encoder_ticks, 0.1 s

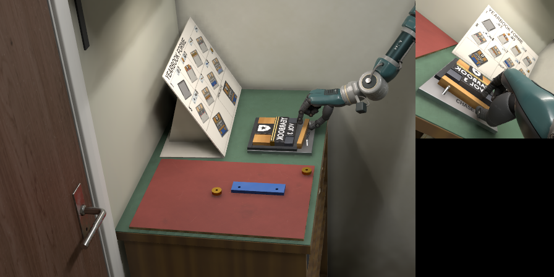R joints 77 104 -130 124 -49 -39 129, 376 -411 41, 48 -8 -88, 87 -14 48, 10, tips 15 29 124, 15 64 125, 7 43 73, -10 40 64, -22 39 59. Torso joints 737. Base. Camera 475 1349 1096, 9 -85 -52, -99 -6 -9
2925,3231,571,3460,1494,1603,3517,10,15,29,124,15,64,125,7,43,73,-10,40,64,-22,39,59,737,0,0,2048

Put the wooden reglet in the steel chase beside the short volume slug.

2914,3204,545,3438,1382,1539,3607,9,15,29,124,15,63,125,7,44,73,-10,40,66,-21,40,59,736,0,0,2048
